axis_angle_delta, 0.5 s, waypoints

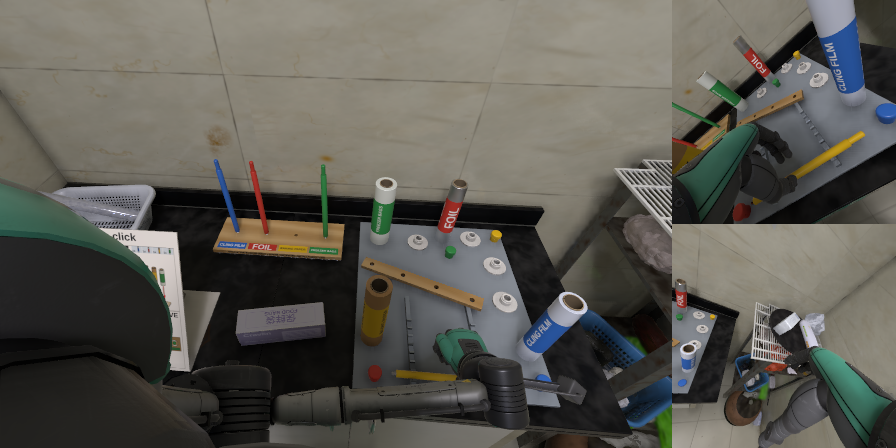R 452 -389 1299, 0 0 -100, 100 0 0, 96, tips 15 -12 123, 21 106 124, 4 106 125, -13 107 122, -28 104 102. L 396 -28 867, 0 0 -100, -89 -45 0, 24, tips 15 -28 125, 24 -67 126, 7 -66 125, -10 -40 66, -22 -39 60. Base. Head 31 45. Camera 71 42 1496, 60 37 -71, 52 -85 0

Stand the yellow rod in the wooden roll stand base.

right position: 0.0 0.0 0.0
left position: -0.2 0.1 -3.9; rotation: 0.20 -0.24 -0.95 0.1; gripper: 2.4; thumb: 0.1 -0.1 -0.1; middle: 0.0 0.0 0.0; ring: 0.0 0.0 0.0; little: 0.0 0.0 0.0
base: 0.0 0.0 0.0
